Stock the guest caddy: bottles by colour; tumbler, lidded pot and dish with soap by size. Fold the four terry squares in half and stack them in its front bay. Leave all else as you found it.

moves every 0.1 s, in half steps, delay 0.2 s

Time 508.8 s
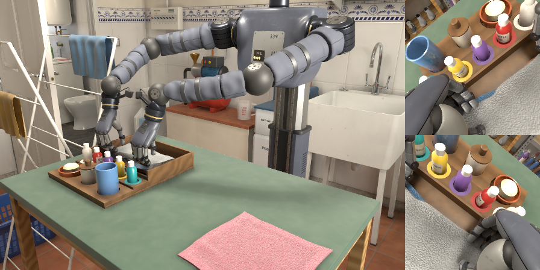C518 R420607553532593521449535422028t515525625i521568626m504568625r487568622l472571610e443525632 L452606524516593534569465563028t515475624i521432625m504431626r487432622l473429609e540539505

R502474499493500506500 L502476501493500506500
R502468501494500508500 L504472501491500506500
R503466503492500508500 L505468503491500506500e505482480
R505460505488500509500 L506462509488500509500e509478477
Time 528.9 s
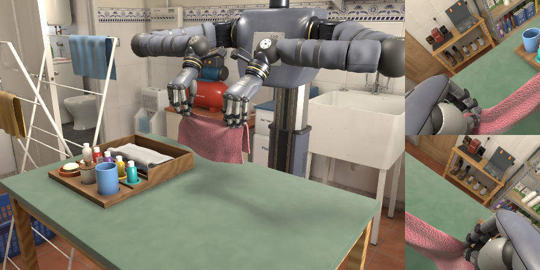C518 R487564512508599490440497420000t516543623i523555626m504555626r487547622l472549609e442519593 L519565484490599507569502572000t514457623i521445626m502444626r487452622l473451609e614518458

R460500554502498499500 L460502554
R455500551502498499500e499484583 L457502550501502498500e428500508
R453500549502498499500 L457500548e429498512
R452500547 L454500547500502500500e430500516
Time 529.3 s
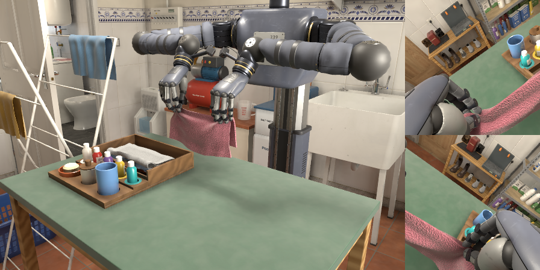C518 R479564524509599491441498419000t516543623i523555626m504555626r487547622l472549609e440519611 L511565496490599507570502571000t514457623i521445626m502444626r487452622l473451609e598521459

R452502547502498501500 L454502547m502513493
R452500547 L456500546499502498500
R452500547 L456500546
R452500547502498499500 L454502547
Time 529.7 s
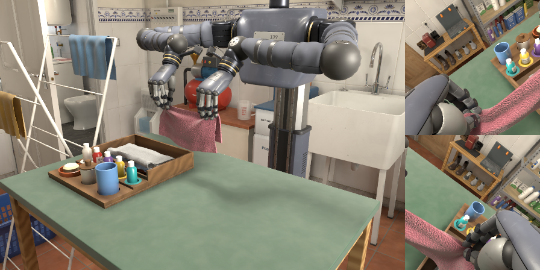C518 R468564534508599492442498419000t516543623i523555626m504555626r487547622l472549609e441516628 L501565506491599507571502570000t514457623i521445626m502445626r487453622l473451609e583521462

R452500547 L454502547500502500500
R452500547 L456500546e441496534
R452500547500498500500 L456500546499502498500
R452500547 L454500547
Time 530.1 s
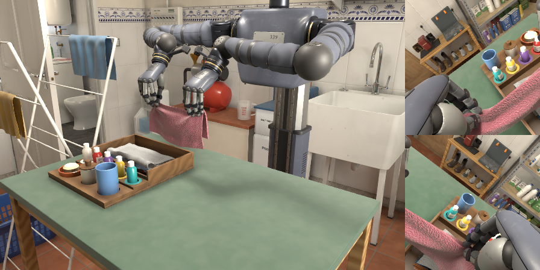C518 R458564544509599493443499418000t516543623i523555626m504555626r487547622l472549609e446514644 L490565516491599507572501569000t514457623i521445626m502445626r487453622l473451609e569522469

R452500547 L455502549500502500500
R450500548 L457502548
R452500546502498499500 L456502546
R452500546 L456500546499502498500e454494545
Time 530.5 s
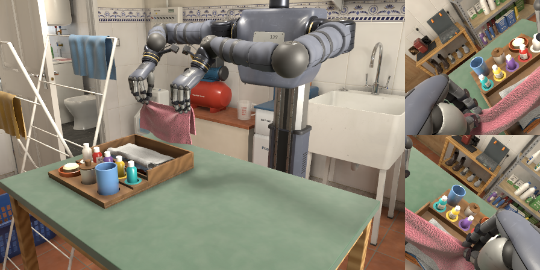C518 R448565554509599493443499418000t516543623i523555626m504555626r487547622l472549609e453511657 L480565527492599507573501569000t514457623i521445626m502445626r487453622l473451609e556522477

R454500545501498502500 L456502545e456494546
R457502542 L459504542e464498543
R464506536502500499500 L468508537502502499500e472504536
R474512527503500497500 L480512526503502497500e482504525
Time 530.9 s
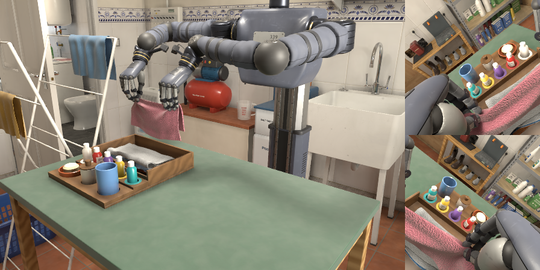C518 R438565564508599494445500417000t516543623i523555626m504555626r487547622l472549609e459509666 L470566536493599507573500568000t514457623i521445626m502445626r487453622l473451609e546521487

R484516517503498497500 L489516513503500497500
R494518508505500497500 L495520505503500497500
R499518502 L501518502503500497500
R498514501504500499500 L502514501503500497500
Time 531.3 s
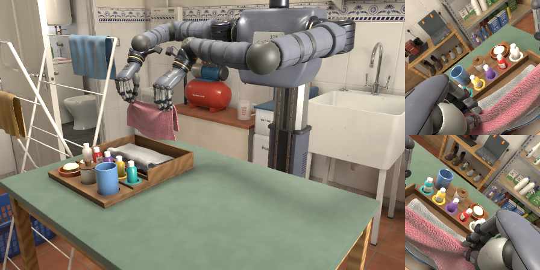C518 R433567569511599496445503417000t516543623i523555627m504555626r487547622l472549609e462508669 L466568541495599509574498568000t514457623i521445626m502445626r487453622l473451609e542522493

R499508502 L504508501
hold
hold
hold
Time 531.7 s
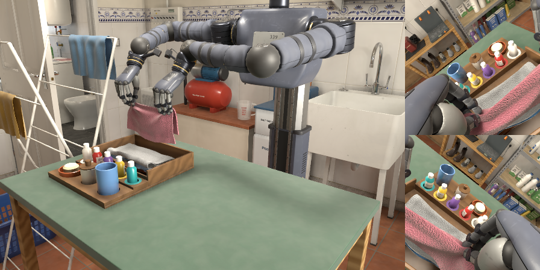C518 R433570570512599498445505417000t516543623i523555627m504555626r487547622l472549609e461509668 L466571542496599511574495568000t514457623i521445626m502445626r487453622l473451609e542524494

L502502499
hold
hold
hold
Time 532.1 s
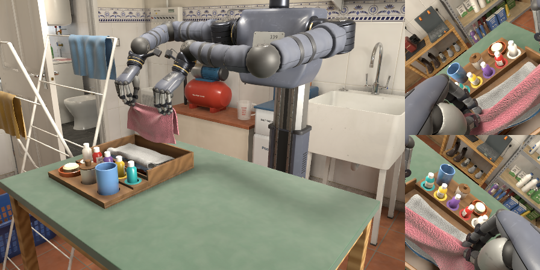C518 R433570570512599498445505417000t516543623i523555626m504555626r487547622l472549609e461509668 L466571542496599511573495568000t514457623i521445626m502445626r487453622l473451609e542524494

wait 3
R500502500 L504504499
R500506500502500499500 L504508499
R501514502 L504514501501500498500
R501520502501500498500 L504518501
R501524502501500498500 L504522501503502497500
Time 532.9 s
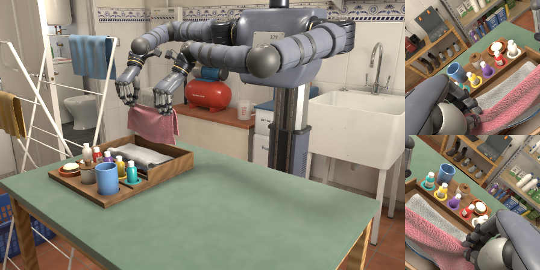C518 R434571570512599499445505417000t516543623i523555626m504555626r487547622l472549609e461509668 L466572542496599511574495568000t514457623i521445626m502445626r487453622l473451609e542525494

R501526502503500497500 L502522501
R501524502 L504522501501500498500
R501520504502500499500 L504522501501500496500
R501520504502500499500 L504520501501500498500
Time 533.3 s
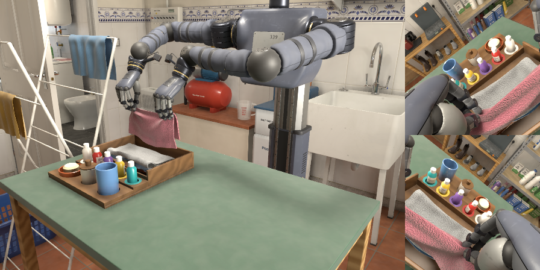C518 R434576570514599500445508417000t516543623i523555626m504555626r487547622l472549609e460509667 L466576542497599513574493567000t514457623i521445626m502445626r487453622l473451609e542527494

R501518504 L505516503
R501516504502500499500 L505516503501500498500
R501516502 L502518501
R497516497503500497500 L499518496503500497500
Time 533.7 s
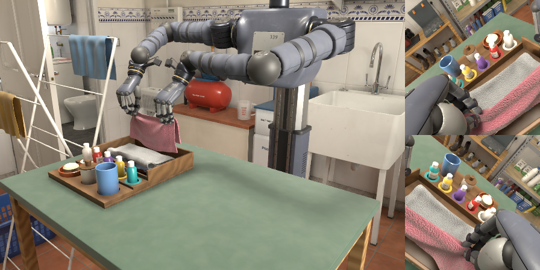C518 R434580571515599501445509417000t516543623i523555626m504555626r487547622l472549609e459510666 L467580543498599514574491567000t514457623i521445626m502445626r487453622l473451609e543530494

R492516494 L498516492503500497500
R489516490503500497500 L495516489503500497500
R489516488505500497500 L493518487503500495500
R488516487505500497500 L490518486505500495500
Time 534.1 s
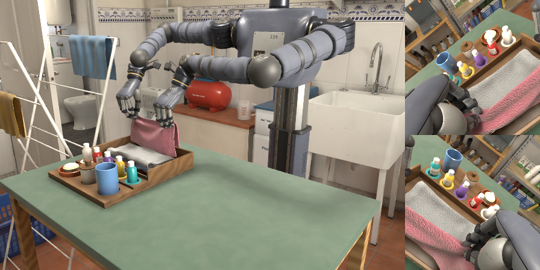C518 R434583570516599503445511417000t516543623i523555626m504555625r487547622l472549609e458510664 L467584543500599516573489567000t514457623i521445626m502445626r487453622l473451609e543532495

R486516487503500497500 L490516486505500497500e500502500
R486518485503500497500 L490516484503500497500e501498498
R486518485505500497500 L489518482503502495500
R486518485505500497500 L487520483503500495500
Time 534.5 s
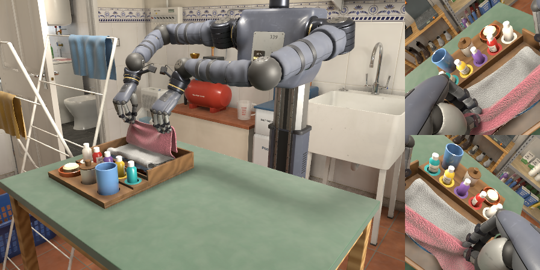C518 R432587568519598506445516418000t516543623i523555626m504555625r487547622l472549609e454512660 L464587540503598520573484567000t514457623i521445626m502445626r487453622l473451609e544533495

R485520483503500497500 L487520483503500497500
R483520484503500497500 L487518483505500497500i498523489
R483520484505500497500 L487520483505500495500
R483520484505500497500e484506469 L487520483505500495500
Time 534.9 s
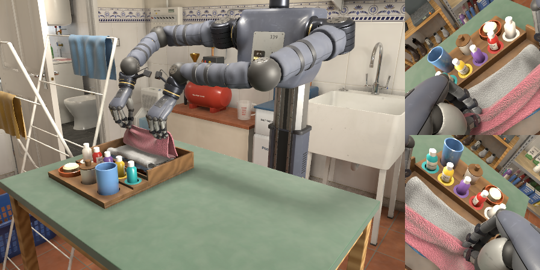C518 R429591564522597509446520418000t516543623i523555626m504555625r487547622l472549609e451515654 L461591537506597522573481566000t514457623i521445626m502445626r487453622l473451609e543534495

R483522484505500497500e483502465 L487520481505500497500
R483520484505500497500e485506467 L487520481505500497500
R485520483505500497500 L487522483505500495500
R486520485505500497500 L490522484505500495500
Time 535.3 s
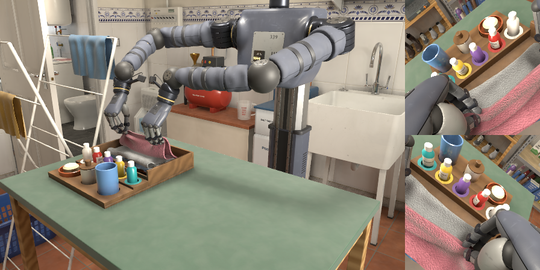C518 R426595560525596512447524419000t516543623i523555626m504555625r487547622l472549609e447516647 L458595533509596526572476565000t514457623i521445626m502445626r487453622l473451609e543536497

R486520487505500497500 L490520486505500497500
R486520487505500497500 L490520486503500497500
R488520487505500497500 L490520486503500495500
R489518488505500497500 L491518488505500495500
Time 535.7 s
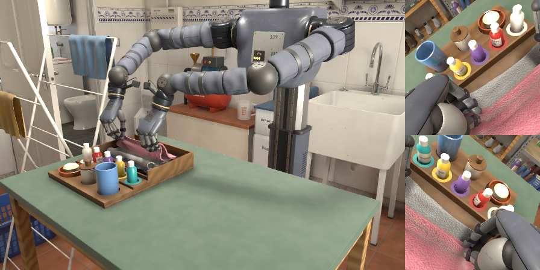C518 R423600557528595516448529420000t516543623i523555626m504555625r487547622l472549609e445519641 L455600530512595530571471564000t514457623i521445626m502445626r487453622l473451609e542537499

R489516490503500497500 L493516489
R492514492504500499500 L496514491503502497500
R492512494504500499500 L496512491503502497500
R495510495 L496510493
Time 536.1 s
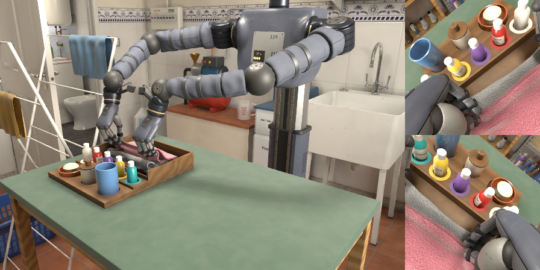C518 R421604555530593519449533421000t516543623i523555626m504555625r487547622l472549609e443521635 L453604527514594532570467564000t514457623i521445626m502445626r487453622l473451609e541539503

R495506497501500498500 L498506494501500498500
hold
R498502501 L502502499
hold
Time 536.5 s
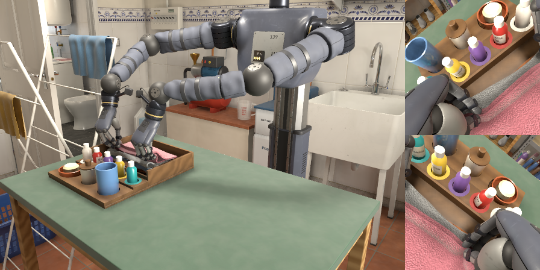C518 R420606553532593521449535421000t516543623i523555626m504555625r487547622l472549609e443522632 L452606526516593534570465562000t514457623i521445626m502445626r487453622l473451609e540539505

L502500499
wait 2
Rm500508499r501507500l499506500
hold
Rm500508499r501507500l500506500
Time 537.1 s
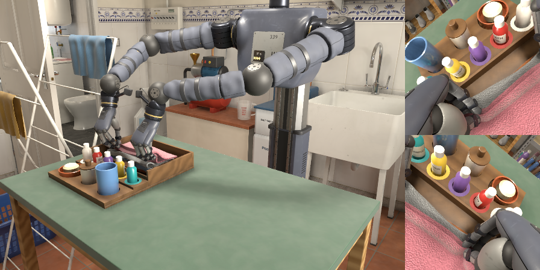C518 R420606553532592521449535421000t516543623i523555626m504555625r487547622l472549609e443522632 L452606526516592534570465562000t514457623i521445626m502445626r487453622l473451609e540539505

Rm500509500r501507500l499509501
Rm500509501r500507499l499510501
Rr500507499l500510501
Rr499508500l501510500
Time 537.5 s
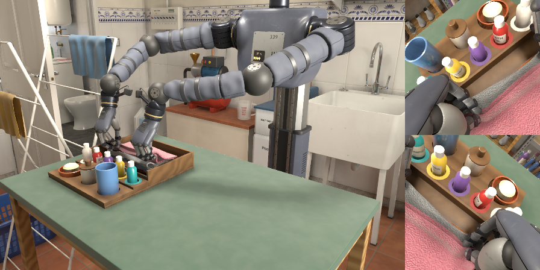C518 R420606553532592521449535421002t515545622i523556627m504567625r489557622l471559610e443522632 L452606526516592534570465562000t514457623i521445626m502445626r487453622l473451609e540539505

Rr499510501l502510499
Rr499511501l501508499
hold
hold
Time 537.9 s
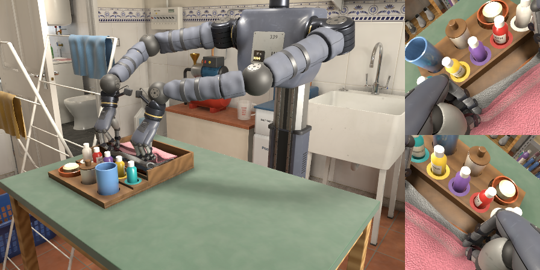C518 R420606553532592521449535421003t514546622i523557627m504572626r488568622l472572610e443522632 L452606526516592534570465562000t514457623i521445626m502445626r487453622l473451609e540539505

R498500501r500501500l500501500
R496500499
R495500495
R492500494
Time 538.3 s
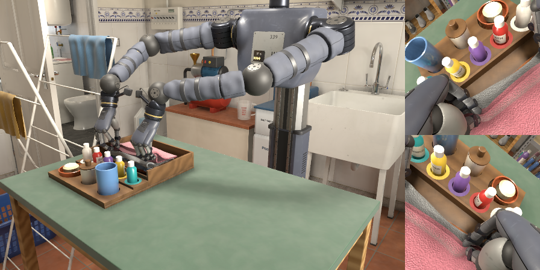C518 R419606553532592521449535421003t514547622i523557627m504572626r487573622l472575609e443522632 L452606526516592534570465562000t514457623i521445626m502445626r487453622l473451609e540539505

R492500494 L502500499500500500500
R492502494
R492502494
R495500495
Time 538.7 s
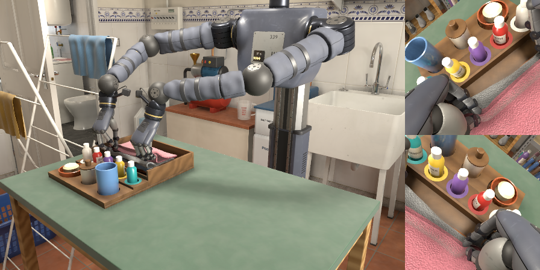C518 R418606552532592521449536422003t514547622i523557627m504572626r487573622l472575609e442523630 L452606526516593534570465562000t514457623i521445626m502445626r487453622l473451609e540539505

R496500499501500502500
hold
hold
R498498501t503507496i497489495m500491500r500490500l500490500 Lt506468483l500499500
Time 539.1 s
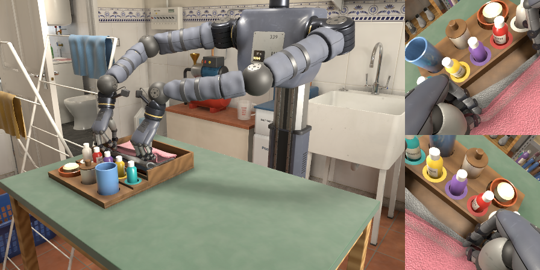C518 R418606551532592521449536422003t514547622i523557627m504572626r487573622l472575609e442523629 L452606526516593535570465562000t514457623i521445626m502445626r487453622l473451609e540539505

R496498499t502473503i498516499m500496500r500496500l500496500 L501500498t504478489i499515493m502507496r500495500l499495500
R496498499t502469503i497519498 L499498496t502500498i500499498m502496498r500490500l498487501
R495496497t503468502i497516496 L498496494t501515501i499486500m501488499r500478502l499480501
Rt500492501i499503499 L497496497t501519502i498487499m501488499r500483501l500485500
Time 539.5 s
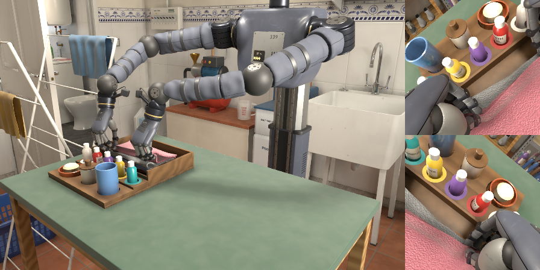C518 R417606551532592521449535422013t515537623i522563626m504567626r487568622l472569609e442523629 L452606525516593534570465563000t514457623i522445626m503444626r487450622l472449609e540539505

R499496496t499505500i501495500 L497496497t501519502i499488499m500490500r501490499
R499496496t499509500 L498496499498500501500t500508501i500496500m500496500r500497498l501496499
R499496496498500501500i501497501 L498496499t500501500r500499499
R499496498499500502500 L497496497499500502500i500501500m500501500
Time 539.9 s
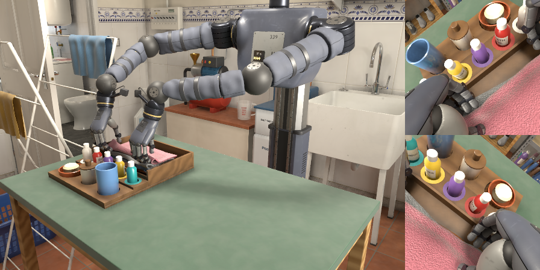C518 R417605550531593521449535422033t515521625i521570625m504568626r487569622l472571609e442523628 L451605524516593534570465562029t515476624i521431625m504431625r488432622l472432610e539539505

R499496498499500502500t500501500 L499496496499500502500i500501500
R499496498t500501500 L499496496499500502500i500501500
R499496498498500501500 L497496497499500502500
R499496498 L498498499498500501500
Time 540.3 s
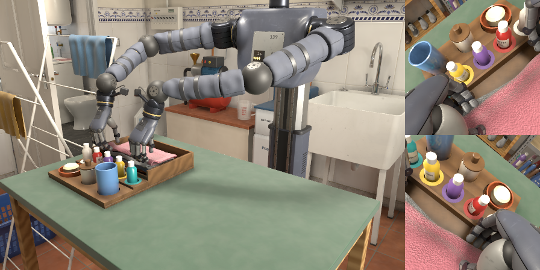C518 R416605550530593520449534421029t515524624i521569626m504568626r487569622l472571609e442523628 L451604524515593533570466563029t515475624i521431625m504431625r487431622l472429609e539538505

R500498500499500502500 L499498498498500501500
R500498500
hold
hold
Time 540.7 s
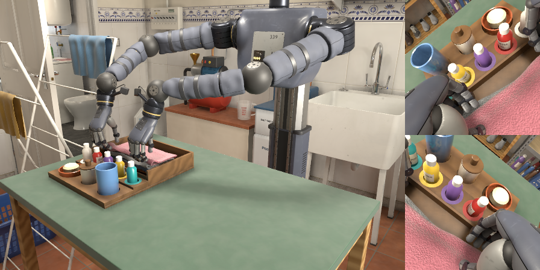C518 R416604549529594519448532421028t515525624i521569626m504568626r487569622l472571609e442522629 L450604523514594532570468563028t515475624i521432625m504432625r487431622l472429609e539538505

hold
R500496500 L501496502
R500492500498500501500 L501492502499500502500
R502484501497500503500 L500486500497500503500
R505478503495500503500 L502480501497500503500
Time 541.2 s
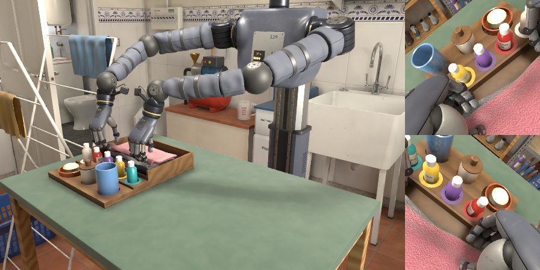C518 R416603549529594519448532421028t515525624i521569626m504568626r487569622l472571609e442522629 L450603523514594532570468563028t515475624i521432625m504432625r487431622l472429609e539538505

R505476505495500503500 L505476503495500503500
R506474507495500503500 L505474503495500503500e504484483
R511470512495500505500 L508472508495500505500e503482481
R515468519495500505500 L512472513495500505500
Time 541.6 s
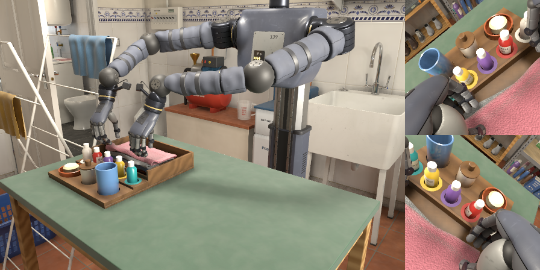C518 R417599550527595516447528420028t515525624i521569626m504568626r487569622l472571609e443521633 L451599523511595528571472565028t515475624i521432625m504432625r487431622l472429609e540536502

R518468520495500503500 L515472517495500503500
R520470520495500503500 L515472517495500503500
R514478515497500503500 L512478513497500503500
R509486510499500502500 L506488507499500502500
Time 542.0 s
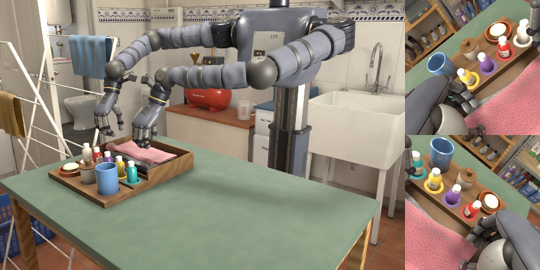C518 R419593553523596512447523419028t515525624i521569626m504568626r487569622l472571609e445518640 L453593526508596525572477565028t515475624i521432625m504432625r487431622l472429609e541533498

R503494503498500501500 L502494501
R502498499
hold
hold
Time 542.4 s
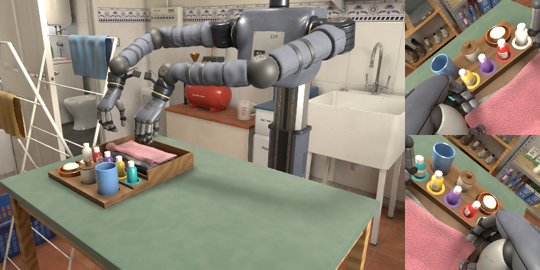C518 R421589555522597510446520418028t515525624i521569626m504568626r487569622l472571609e446516645 L454590528506597523572480566028t515475624i521432625m504432625r487431622l472429609e542532497

R504494501t500496500i500504500m500504500r500504500l500504500 L506494500498500501500t500505500i500495500m500495500r500495500l500495500
R508488500499500502500t500488500i500512500m500513500r500511500l501510500 L512488499t500513500i500487500m500487500r500488500l500487500
R516478500497500503500t500480500i500520500m500516500r500520500l501517500 L523480494497500503500t500521500i500479500m500479500r500483501l500479499
R527470499495502505500t500475500i500524500m500521501r501520501l500520497 L535470491495498505500t500525500i500475500m500476501r500478500l500477496
R534462497493502506500t500477499i500522499m500524500r500525500l500520494 L543462489493498506500t500525499i500475498m500475500r500474500l500481493
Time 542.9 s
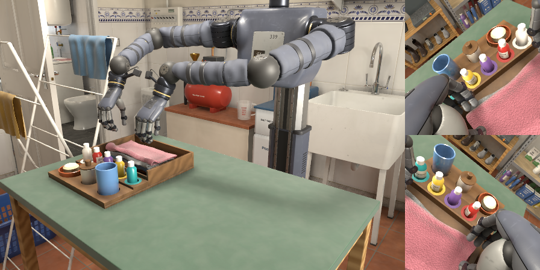C518 R422588556521597509446520418037t515521624i521573626m504572626r487573622l472575609e447516646 L455589528506597522572480566038t515479624i521427626m504427625r487426622l472424610e543531495

R539458498493502506500t500481498i500515499m500522499r500519499 L548458485491498506500t500517499i500483498m500482500r500479499l501490495
R544462493493502506500l500508496 L553462480493498506500t500510499r500488499l500493496e534476454
R548468485493502506500i500505499 L557468475495500503500t500503499l499494497
R554472476495502503500l500502499 L562472469495500503500
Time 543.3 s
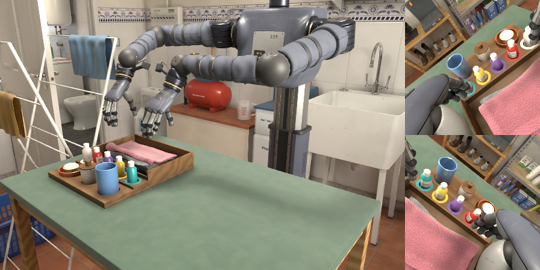C518 R429580555517598504444513418093t515493624i521601625m504601626r487602623l473599605e449514651 L464581525501599517572487568096t515509624i521396624m504397626r487397622l473401605e548529487

R558476470495502503500 L567476464495498503500l499496498
R562480467495500503500 L570480461497498503500
R564482467497500503500 L570482461497498503500e564488452
R564482467496502501500e483500467 L570482461497498503500e565484456
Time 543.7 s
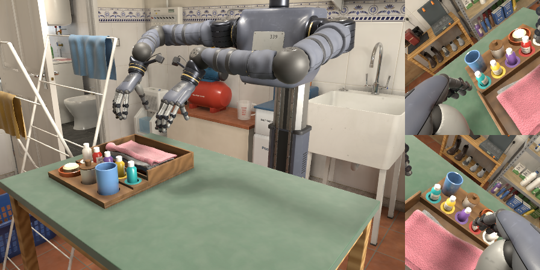C518 R440574550513599499442507419096t515488623i521606624m504606625r487606622l473603603e449513651 L478575518497599513572493569096t515512623i521394624m504394625r487393622l472396602e559525476

R563482465494502502500 L570482461497498503500e568484460
R563482465495502503500 L570482459497498503500
R563484465497502503500 L569482457497498503500
R563488463496502501500 L569486455499498502500
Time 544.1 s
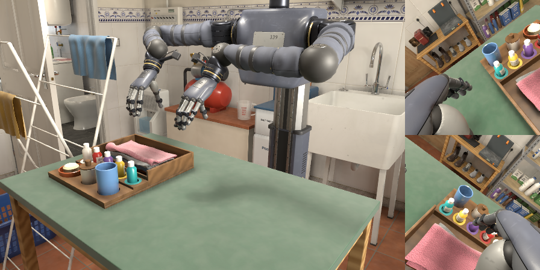C518 R454570543511599495441503419096t515488623i521606624m504606625r487606622l473603603e446514644 L493571509493599510571498571096t515512623i521394624m504394625r487393622l472396602e574523466

R562490461496502501500 L568492453499498502500
R560494460 L566496452499498502500e590490481
R559498458498502501500 L564496450498498501500
R559500458 L565498448500498500500
